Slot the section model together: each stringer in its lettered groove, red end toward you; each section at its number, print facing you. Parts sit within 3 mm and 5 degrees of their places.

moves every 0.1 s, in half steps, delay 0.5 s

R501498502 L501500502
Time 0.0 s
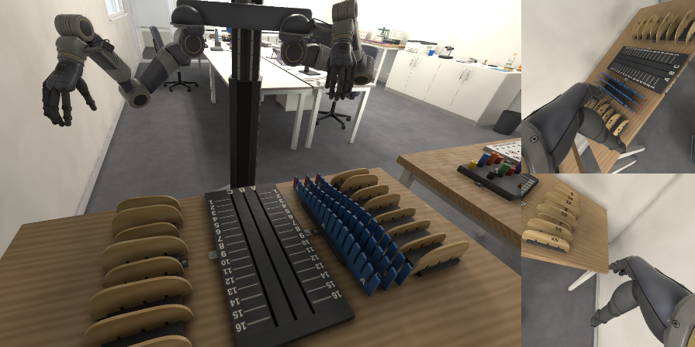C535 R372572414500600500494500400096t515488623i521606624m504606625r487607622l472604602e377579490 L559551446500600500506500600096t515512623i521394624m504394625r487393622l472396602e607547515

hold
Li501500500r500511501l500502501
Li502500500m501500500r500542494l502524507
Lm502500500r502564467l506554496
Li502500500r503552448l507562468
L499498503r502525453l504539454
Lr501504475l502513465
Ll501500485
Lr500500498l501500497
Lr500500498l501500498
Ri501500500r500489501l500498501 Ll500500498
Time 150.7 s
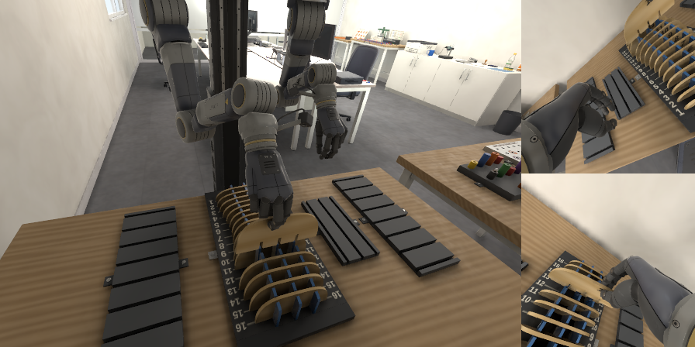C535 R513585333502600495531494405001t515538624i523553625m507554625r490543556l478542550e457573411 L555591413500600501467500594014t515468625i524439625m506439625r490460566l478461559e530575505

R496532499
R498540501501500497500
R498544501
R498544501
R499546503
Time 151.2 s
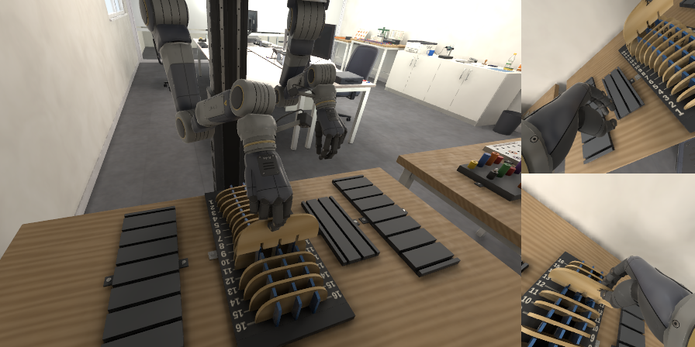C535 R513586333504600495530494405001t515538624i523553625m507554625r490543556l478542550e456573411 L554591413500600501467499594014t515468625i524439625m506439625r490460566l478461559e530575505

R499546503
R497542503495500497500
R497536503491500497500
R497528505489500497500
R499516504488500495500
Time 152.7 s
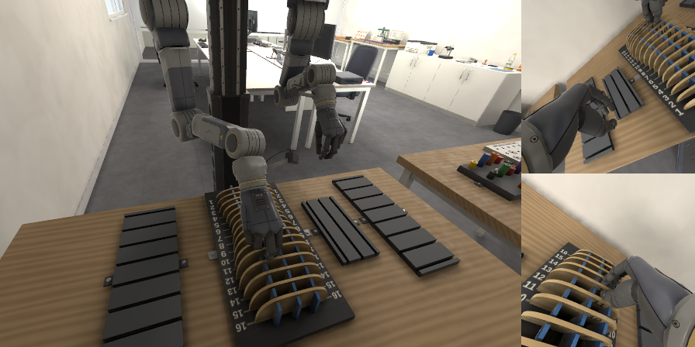C535 R513607332509599488530486406001t515537624i524553626m507554625r490543556l478542550e449578421 L554591413500600501467500594014t515468625i524439625m506439625r490460566l478461559e530575505

R431444526505498503500t500498500m500504501r500499504
R410454533505498503500m499502501r500498507l501498506
R402468535506498505500r500499504l500499503
R399478538506498506500r500501504
R400480542506498505500r500500502l500500502
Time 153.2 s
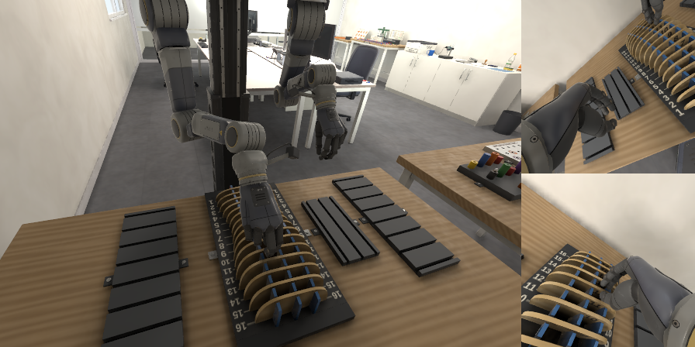C535 R511603333508599489530487405010t515533625i524558625m507559625r490543556l478542550e450578420 L554591413500600501467499594014t515468625i524439625m506439625r490460566l478461559e530575505

R402484550506498505500r500500502
R404490553506500505500
R405494559505500503500r500499501l500500502
R407498563505498503500r500499501
R409500564505498503500
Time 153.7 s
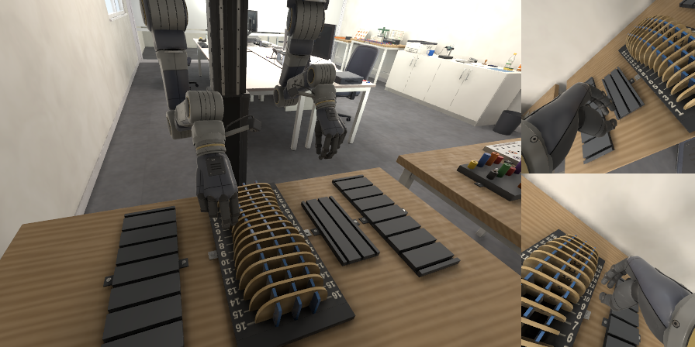C535 R486593342505600493532492405015t515532625i524562626m506562626r490542563l478540556e442581428 L554591413500600501467500594014t515468625i524439625m506439625r490460566l478461559e530575505

R414502565503500503500r500500501l501500501
R419502561503500503500r500500501
R426500557
R444500543503498501500
R466502525
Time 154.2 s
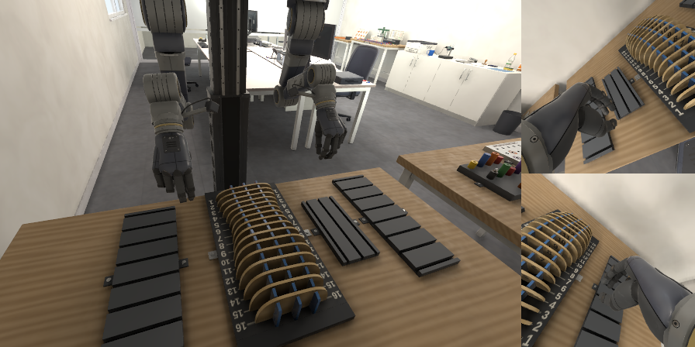C535 R461591358502600497533497406015t515532625i524562626m506562626r490540565l478540559e435581445 L554591413500600501467499594014t515468625i524439625m506439625r490460566l478461559e530575505

R485502511503500501500
hold
hold
hold
hold
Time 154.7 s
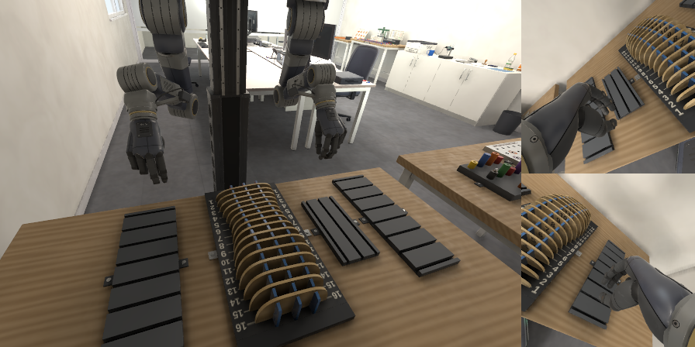C535 R442591372501600499534499406015t515532625i524562626m506562626r490540566l479539560e433578462 L554591413500600501467500594014t515468625i524439625m506439625r490460566l478461559e530575505

hold
hold
R501500502
hold
hold
